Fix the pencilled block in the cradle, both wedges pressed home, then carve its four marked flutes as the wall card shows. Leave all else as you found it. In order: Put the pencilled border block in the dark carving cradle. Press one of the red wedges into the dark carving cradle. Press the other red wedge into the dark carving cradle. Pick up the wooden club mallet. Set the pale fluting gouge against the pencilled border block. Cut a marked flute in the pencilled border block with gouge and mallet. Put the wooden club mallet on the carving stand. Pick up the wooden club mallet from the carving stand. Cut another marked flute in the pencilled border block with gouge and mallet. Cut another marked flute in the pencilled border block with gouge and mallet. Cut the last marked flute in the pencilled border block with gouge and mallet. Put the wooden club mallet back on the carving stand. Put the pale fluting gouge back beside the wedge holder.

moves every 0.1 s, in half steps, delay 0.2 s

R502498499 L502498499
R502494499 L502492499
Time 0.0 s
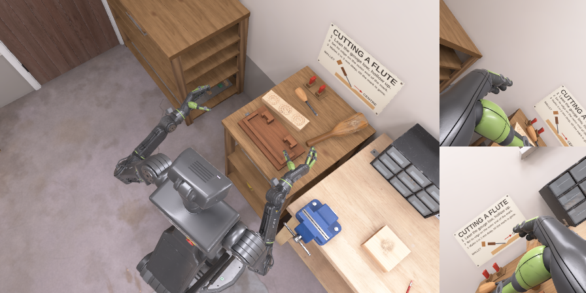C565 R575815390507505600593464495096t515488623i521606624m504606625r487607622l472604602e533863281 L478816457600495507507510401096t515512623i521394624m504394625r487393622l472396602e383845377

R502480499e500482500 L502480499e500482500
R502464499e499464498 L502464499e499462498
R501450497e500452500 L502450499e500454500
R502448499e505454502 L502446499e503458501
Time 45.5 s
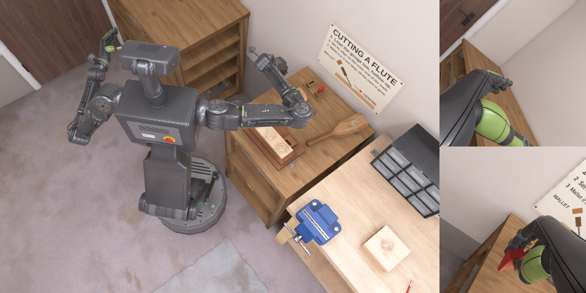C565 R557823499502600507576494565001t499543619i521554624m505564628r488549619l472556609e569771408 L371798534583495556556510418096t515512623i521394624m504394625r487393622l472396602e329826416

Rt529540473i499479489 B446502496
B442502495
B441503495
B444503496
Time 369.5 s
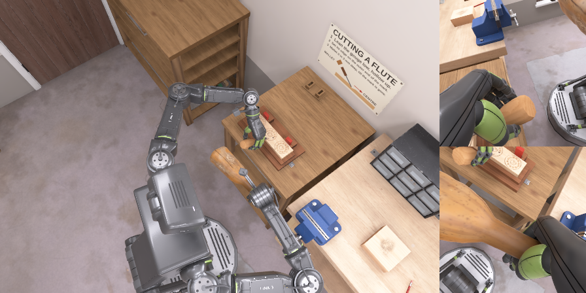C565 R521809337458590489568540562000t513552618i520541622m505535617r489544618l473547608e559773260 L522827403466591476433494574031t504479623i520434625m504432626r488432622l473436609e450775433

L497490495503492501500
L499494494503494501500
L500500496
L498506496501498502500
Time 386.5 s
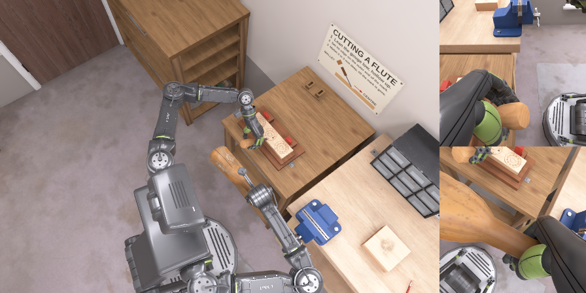C565 R519809337457589489569541560000t513552618i520540621m505535617r489544618l473547608e559773260 L521825401464586463417489554025t486475618i520439623m504432626r488426622l474430609e445774434

L498494496501498502500
L497490495501494502500
L499490494501492502500
L499494494504492503500
L497496495504492503500
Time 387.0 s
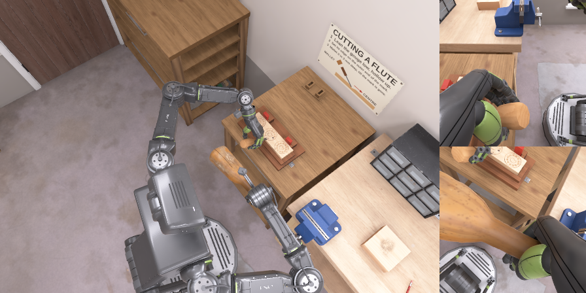C565 R519809337457589489569541560000t513552618i520540621m505535617r489544618l473547608e559773260 L521825401465586462415488552024t486475618i520439623m504432626r488426622l474429609e445774434

L498498496503492501500
L498502496t517463489r501506499l502504499
L498504496
hold
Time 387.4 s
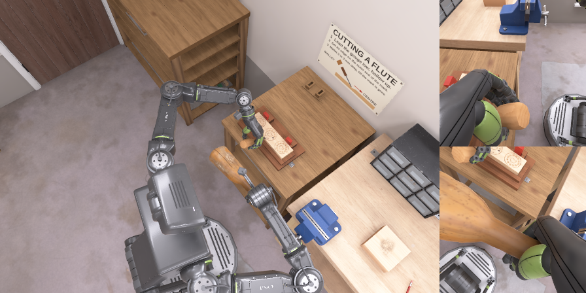C565 R519809337457589489569541560000t513552618i520540621m505535617r489544618l473547608e559773260 L521825401466586462413486547024t486475618i520439623m504432626r488426622l473429609e443773434

L501500497
Ll500503500
hold
hold
L496498497
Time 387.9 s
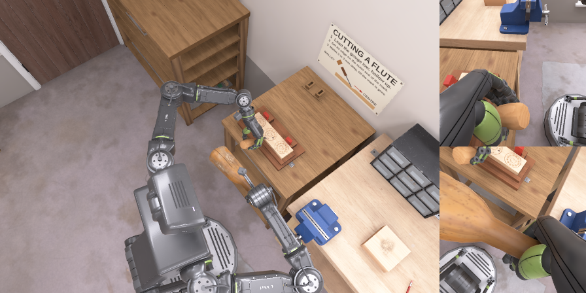C565 R519809337457589489569541560000t513552618i520540621m505535617r489544618l473547608e559773260 L521825401466586462413486547024t486475618i520439623m504432626r489426622l474429609e443774434

L495498498
hold
L496496497
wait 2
L497498499
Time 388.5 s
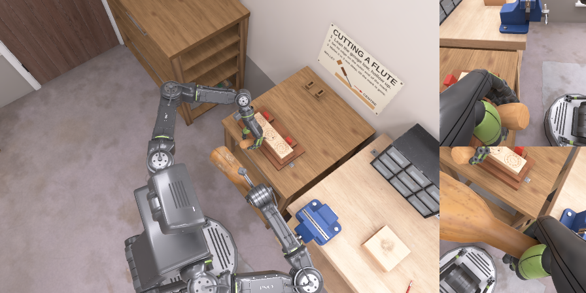C565 R519809337457589489569541560000t513552618i520540621m505535617r489544618l473547608e559773260 L521825401466586462413486547024t485475618i520440623m504432626r489426622l474428609e442774434

L496498500
L495498498
hold
hold
hold
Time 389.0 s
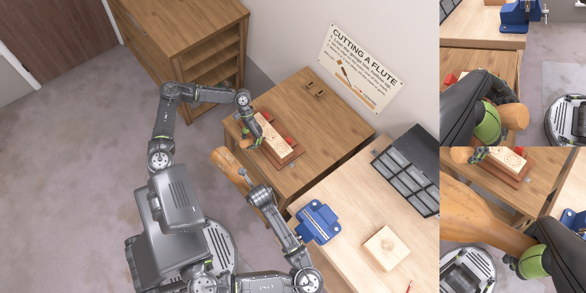C565 R519809337457589489569541560000t513552618i520540621m505535617r489544618l473547608e559773260 L520826401466586462413486547024t485475618i520440623m504433626r489426622l474428609e442774434

L497496499
L496496502t519463490m501515494r499506499l499504500
hold
hold
L498498496t520463490m499513495l499505500
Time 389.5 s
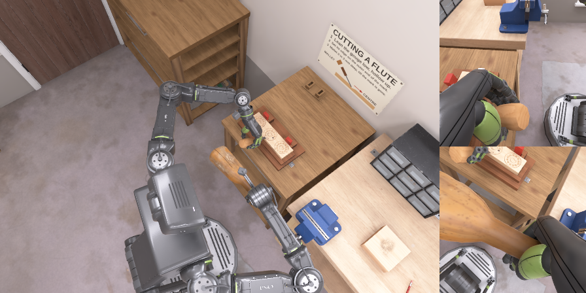C565 R519809337457589489569541560000t513552618i520540621m505535617r489544618l473547608e559773260 L520825402466586462413486547023t485475618i520440623m506433626r489426622l474428609e442774434

hold
hold
L497498499
hold
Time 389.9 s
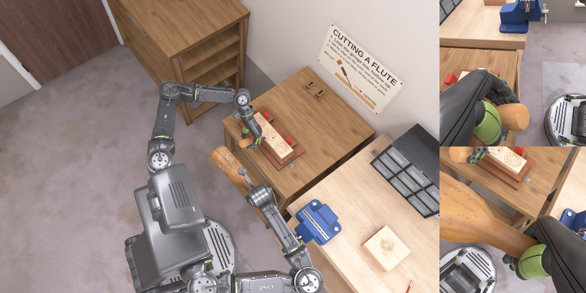C565 R519809337457589489569541560000t513552618i520540621m505535617r489544618l473547608e559773260 L520825402466586462413486547023t485475618i520440623m505433626r488426622l474428609e442774434

L497498499
hold
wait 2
R515528535500526496500
R532562572495552487500 L498500496
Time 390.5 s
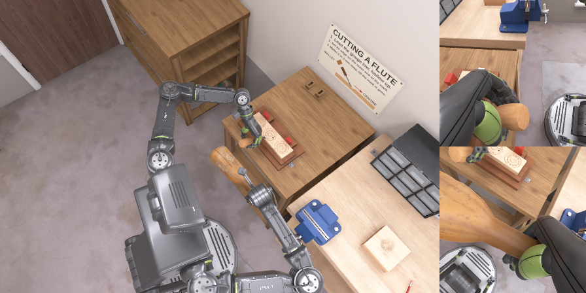C565 R519809337457589489569541560000t513552618i520540621m505535617r489544618l473547608e559773260 L520825402466586462413486547023t485475618i520440623m505433626r488426622l474428609e441774434

R562576580491558482500l499500500 L497502499
R568558563494544485500
R495490496507502501500 Lt522462489i500512495m500513494l499506500
R411424428517466516500t505528485i498483488l501496499 Lt534460489m500512495r500507498l499503500
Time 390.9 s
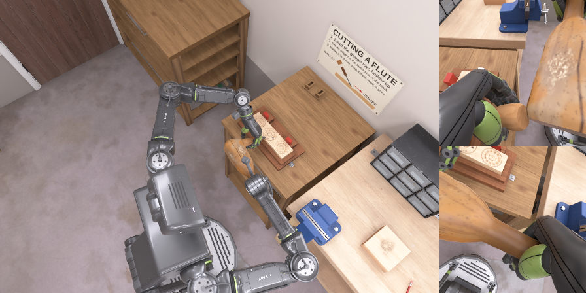C565 R526820349462592494586537536000t513551618i520539621m505535617r489544618l472547608e557775273 L520826402466586463413486547023t484475617i520441623m505433626r488426622l474428609e441774434

R390410414517460518500 Li500511496
R431446448513474511500i497479486l501500500 Lt529459488i499514495l499502500
R482482487l499500500 Lt522459486i498519492r500504499l500503500
Rl501501500 Lt518458485
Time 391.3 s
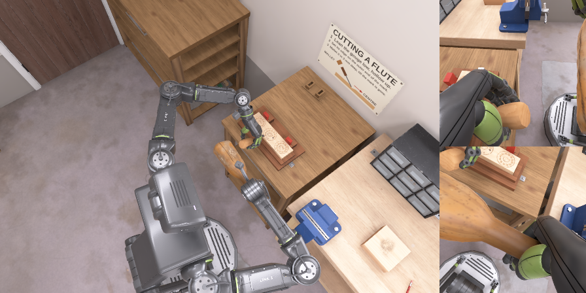C565 R514812341458590494575539553000t513551618i520539621m505535617r489544618l472546608e558774268 L520826402466586462413486547027t491477620i522437624m505432626r488427622l473429609e441774434

Lt516458485i499521491l500502500
hold
R499492494 Lt516460486l500502500
hold
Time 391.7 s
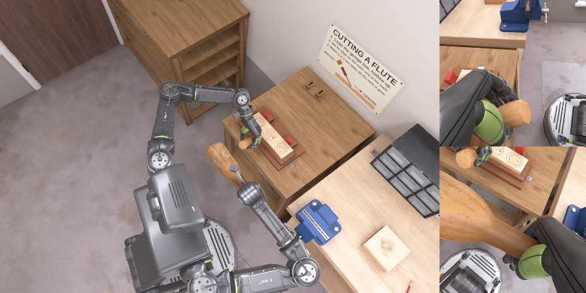C565 R512810340457590493573540555000t513552618i520540621m505535618r489544618l473547608e558774267 L519826403465586462413486547028t492477620i520436624m505432626r487427622l473431609e441774434

Lt515460487r501504499l501503499
L498496496
L498496496t515461487i499518492
hold
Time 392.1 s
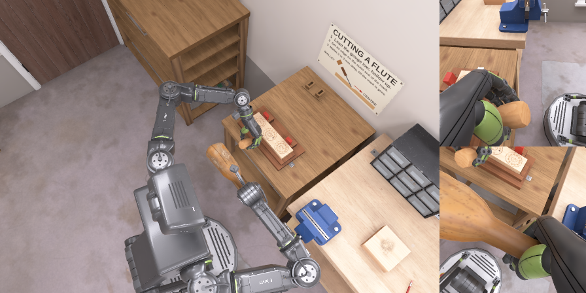C565 R512810340457590493573540555000t513552618i520540621m505535618r489544618l473547608e558774267 L519826402466586462413486547026t489476619i521438624m505432626r488426622l473431609e441774434

R498494496505500502500 Li499516493l501503500
hold
L498496496
L503490496496498500500
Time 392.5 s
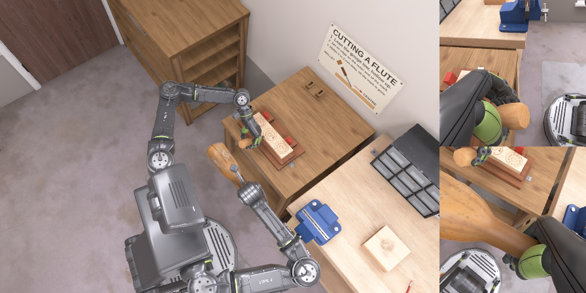C565 R512810340457590493574540555000t513552618i520540621m505535618r489544618l473547608e558774267 L519826402466586462413486547024t486475618i521440623m505433626r488426622l474429609e441774434

L506486494493498499500
L508488493493498499500
L506492494493496499500t518463489i499514494r500505500l501504500
L503498494
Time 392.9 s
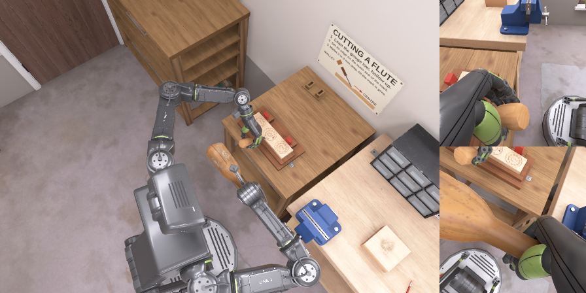C565 R512810340457590493574539555000t513552618i520540621m505535618r489544618l473547608e558774267 L520824401466585459412487546023t485475618i521440623m506433626r489425622l474428609e441774434

L500504496
Lr500506499l500503500
L499500498
hold
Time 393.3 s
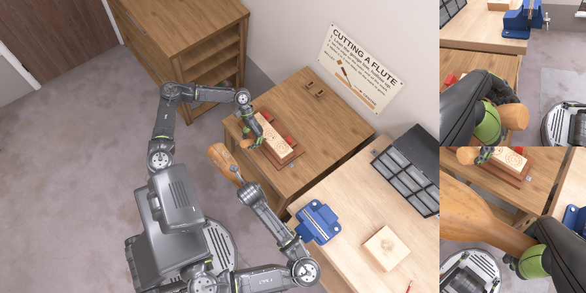C565 R512810340457590493574539555000t513552618i520540621m505535618r489544618l473547608e558774267 L521824401467584456411489545023t485475617i522441623m506433626r489425622l475428609e442774434

hold
L500494496503498501500
L500490496504494503500
L500490496505492504500
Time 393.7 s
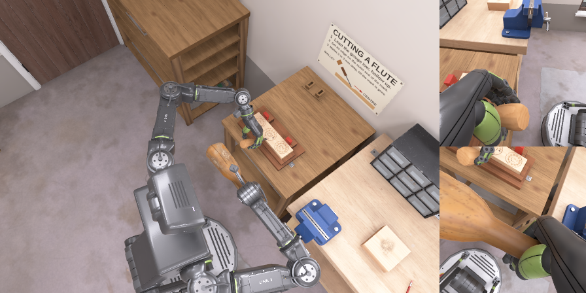C565 R512810340457590493574539555000t513552618i520540621m505535618r489544618l473547608e558774267 L521825401467584456411489545023t484475617i522441623m506433626r489425622l475427609e442774434

L500494496505492504500
L500500496
L501504497
L501504497
